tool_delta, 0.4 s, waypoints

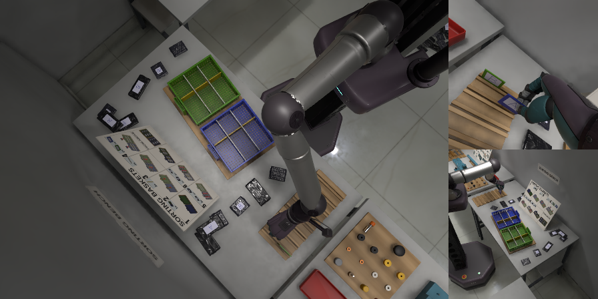R 201 1122 -104, 0 100 0, -71 0 -70, 0, tips 15 40 124, 23 53 125, 7 52 125, -10 40 58, -21 40 52. Base. Camera 1972, 0 99 16, 100 0 0

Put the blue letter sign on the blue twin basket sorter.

R424492447500500503500t502518492i498492497m499490494r499501499l500500500 B500500500
